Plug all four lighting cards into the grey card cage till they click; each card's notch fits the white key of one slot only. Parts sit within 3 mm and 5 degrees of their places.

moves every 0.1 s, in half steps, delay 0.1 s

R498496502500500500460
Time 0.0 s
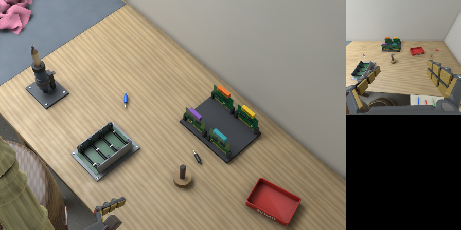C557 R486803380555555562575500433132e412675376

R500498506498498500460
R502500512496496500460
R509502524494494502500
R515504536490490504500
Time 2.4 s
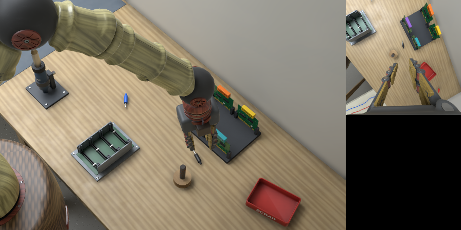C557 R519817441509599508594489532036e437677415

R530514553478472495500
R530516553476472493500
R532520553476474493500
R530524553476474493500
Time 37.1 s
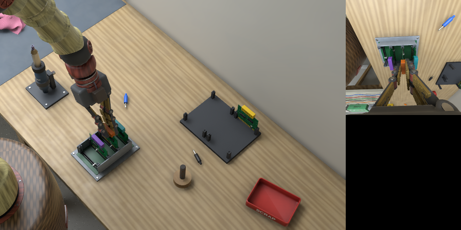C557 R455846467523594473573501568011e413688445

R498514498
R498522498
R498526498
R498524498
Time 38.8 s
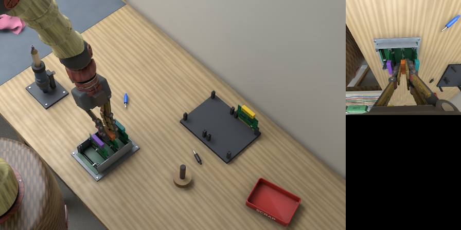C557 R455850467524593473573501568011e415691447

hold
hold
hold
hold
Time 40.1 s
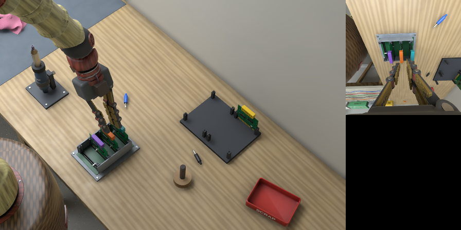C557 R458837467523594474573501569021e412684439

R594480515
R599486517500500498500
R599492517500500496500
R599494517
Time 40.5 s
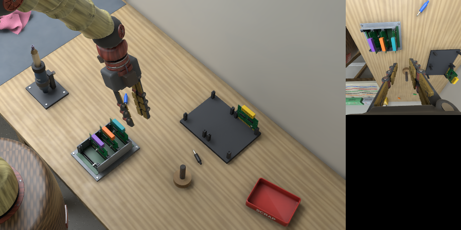C557 R478833471522594474573502568036e420685441

R599496517
R599496517
R599496517
R601496517
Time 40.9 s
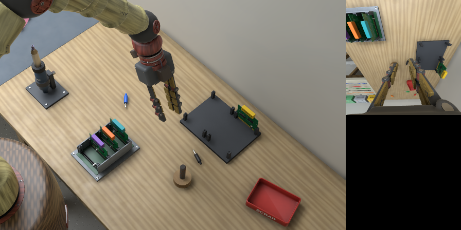C557 R500833475523594473573502568036e432690445

R601498517
R599498517502498496500
R599496517
R599496517
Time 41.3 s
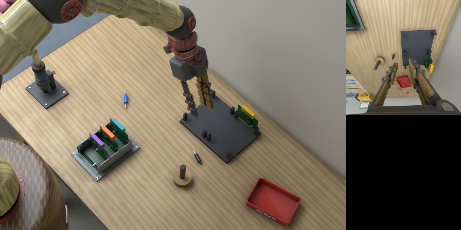C557 R523833479523594474573501568036e444698448

R599498517
R595500517
R582504516
R566508512
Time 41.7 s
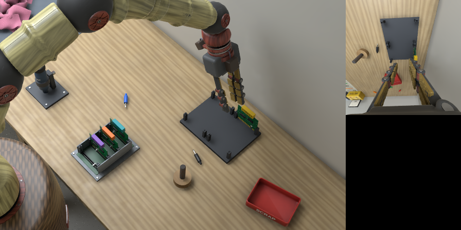C557 R545833483523594474573501568036e457708451

R546510509
R528512503
R512514502
R502510500
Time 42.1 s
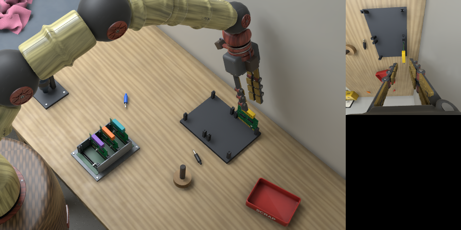C557 R556836486524594474573501568036e464716453

R498504498
hold
R498496498
hold
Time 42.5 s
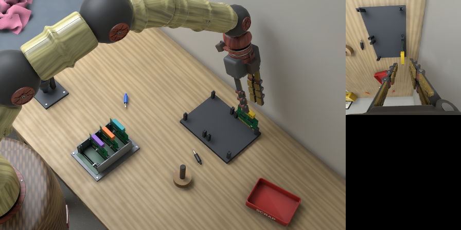C557 R557838486524593474573500569036e464718454

hold
R498502498
R498510496
R498522496
R500530496500502500490
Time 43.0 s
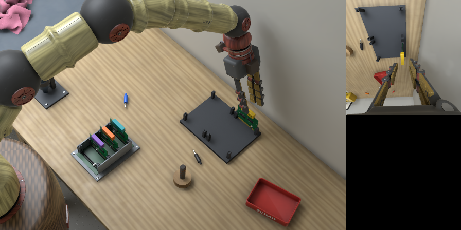C557 R557840486524593474573500569036e465719454

R498532498
R498530498
R498518498
R498510496
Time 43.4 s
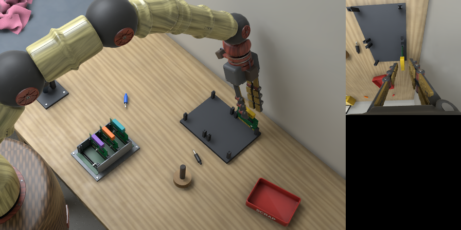C557 R557847486524593473573501568031e466723455

R498502498
Re512500510
R498496498
R498496496500500500474
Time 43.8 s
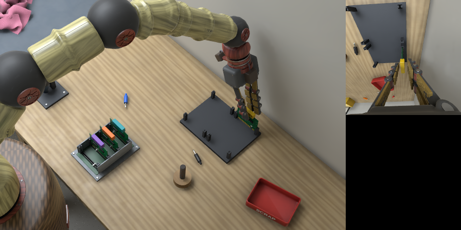C557 R557849486524593474573500568026e467724456

hold
R498496498
hold
hold
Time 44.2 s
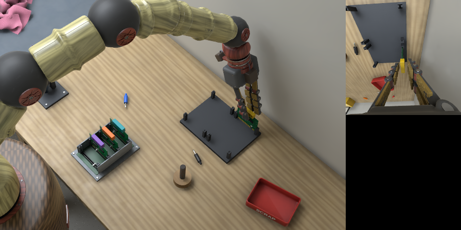C557 R557849486524593474573500568024e467723456

hold
hold
hold
hold
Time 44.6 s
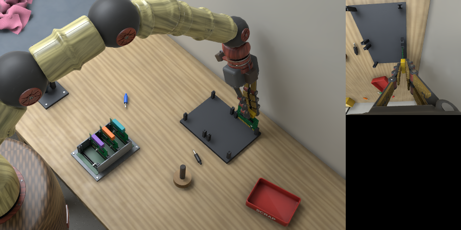C557 R557849486524593474573500568011e467723456

hold
hold
hold
R498486498
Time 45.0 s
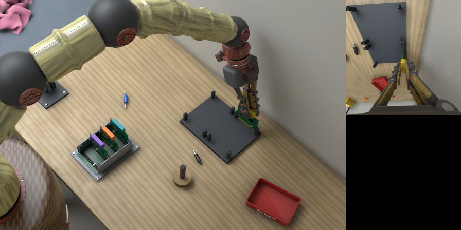C557 R557849486524593474573500568011e467723456

R498476498
R498458498
R496444496
R488426494
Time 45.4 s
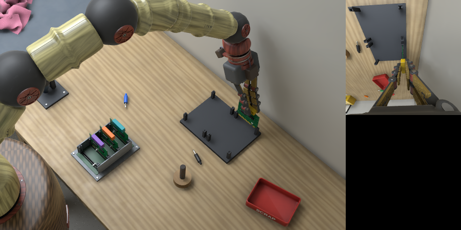C557 R557843486524593474573500568011e466721455

R474420491
R449424483
R423438476
R407456471502500502500
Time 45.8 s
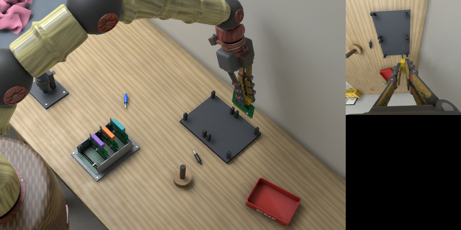C557 R549828483525593474573500568011e459708451

R399474469
R397490469
R397496469
R397498469500500504500
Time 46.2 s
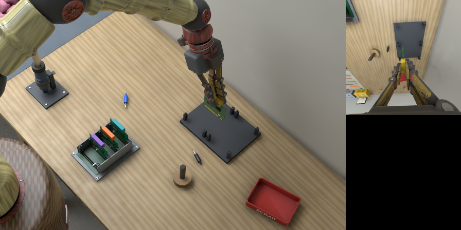C557 R527823477525594475573499569011e445694445

R395498469
R393500467
R393500469502500504500
R395498469
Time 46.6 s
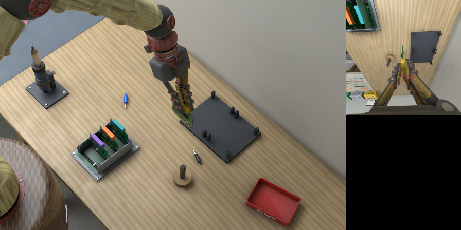C557 R505823471524594476572499569011e432686440

R397498469
R395498467
R395500469502502504500
R395498469
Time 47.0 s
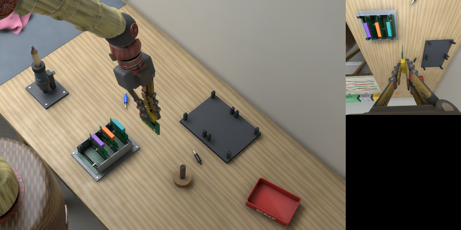C557 R482823464523594477572499569011e418679433

R395498467
R395498469500500504500
R397502469
R407506473
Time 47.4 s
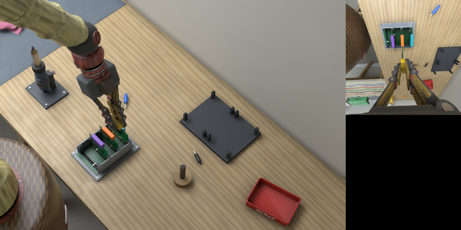C557 R460823458522595478572499569011e405675425

R419512476
R437524480502500504500
R456532485
R474534493
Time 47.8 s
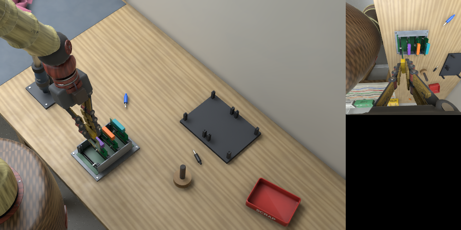C557 R444828453521595478572500569011e398674419

R486532496
R494526498
R496520498
R498514496
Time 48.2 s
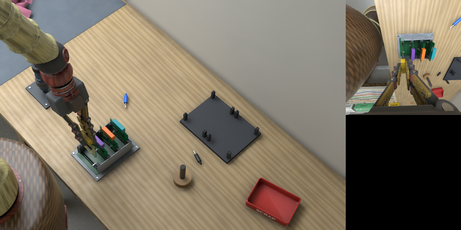C557 R442835453520595478573500569011e400677424

R498510496
hold
Re515492528
hold
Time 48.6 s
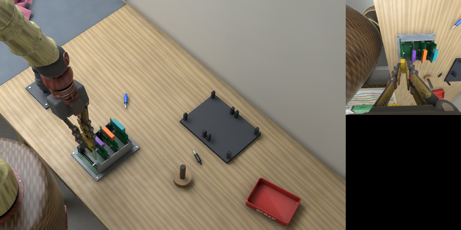C557 R442837453521595478572500569011e401679425

Re511496520
hold
hold
R498504498500502500500
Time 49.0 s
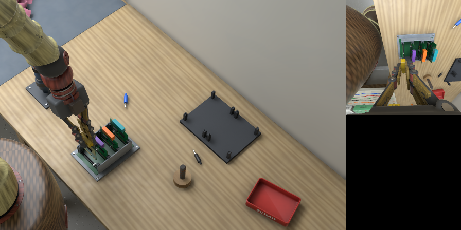C557 R442837453520595478572500569011e402677427

R498510500
R498516500500502500500
R498518500
R500514498
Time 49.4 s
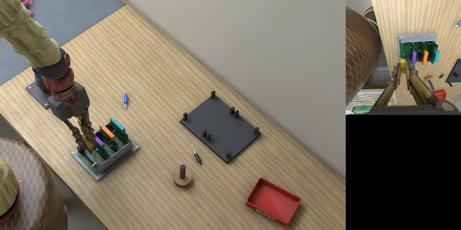C557 R442840453520595478574501568011e404679430

R500510496500500502500
R502508494
R502508494
R498510496500500498500
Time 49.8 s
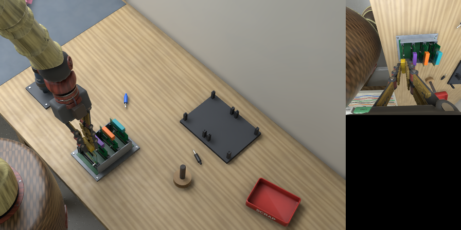C557 R442843453519595477574501568011e406681432

R496512500496500494500
R494514502494500494500
R496516502494500494500
hold
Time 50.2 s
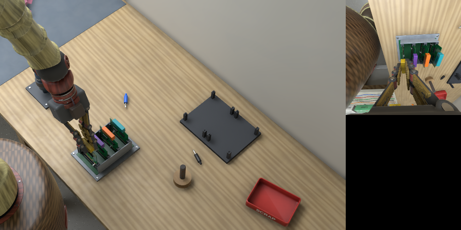C557 R442845453523594474574501568011e406683435

hold
hold
R498508498e508508514
R498516498e511514520
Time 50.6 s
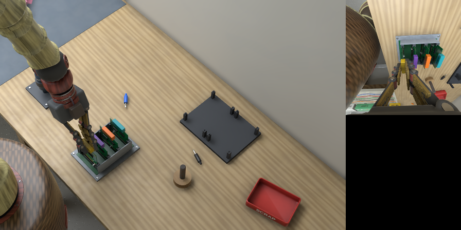C557 R442845453523593473573501568011e406684436

R498524498e513518524
R498528498e513520526
R500526498e513520522
R500526498e511522518
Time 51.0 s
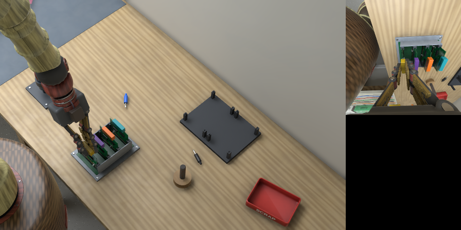C557 R441849453524593473573501568011e408686440

R500522498
hold
R500518496
R500510496
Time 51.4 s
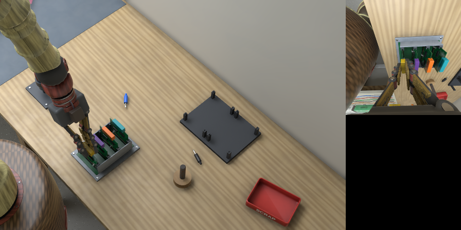C557 R441850453524593472573501568011e408688441

R500502496
R500496496
hold
hold
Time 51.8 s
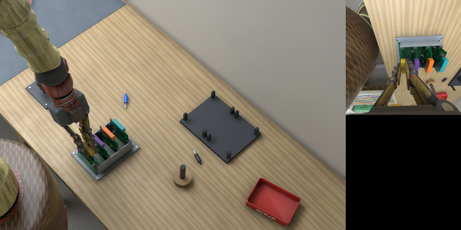C557 R441850453524593473573501568011e408687440

hold
R500496498502502502510
hold
hold
hold
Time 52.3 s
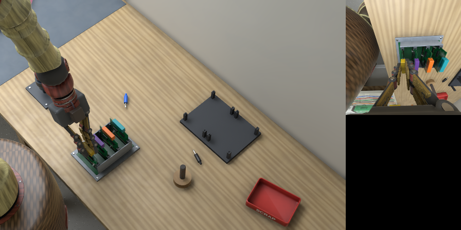C557 R442850453523593473573501568011e408687440

hold
hold
hold
hold
R498490498
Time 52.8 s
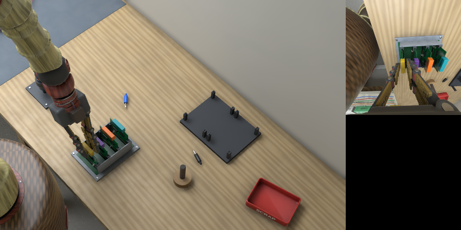C557 R442850453523594473574501567021e408687440

R498478496
R498464496
R498450498500500500539
R496434504
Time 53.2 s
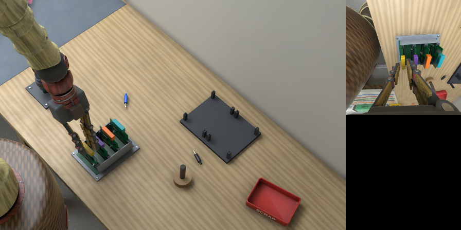C557 R442844453523594473574501567021e406684437

R496426514
R497432524
R495444532
R495460534
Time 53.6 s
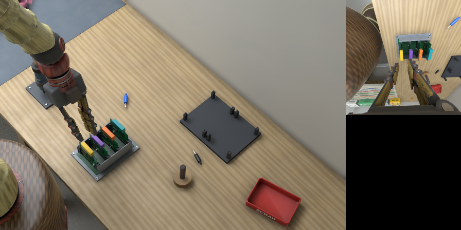C557 R441830457523594474574501568029e400676428

R495472528
R497482520
R496490512
R498494504
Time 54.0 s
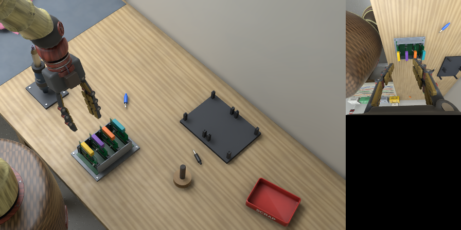C557 R440825463523594473574501567060e399674427

hold
hold
hold
hold
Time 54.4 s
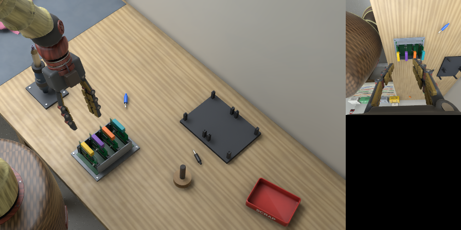C557 R440825464523594473574501567060e399674428

hold
hold
hold
hold
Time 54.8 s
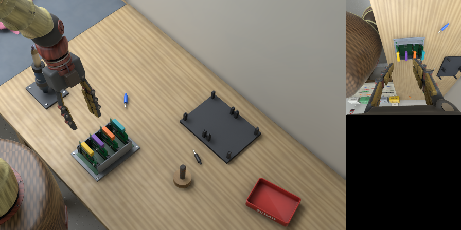C557 R440825464523594473574501567060e399674428

done
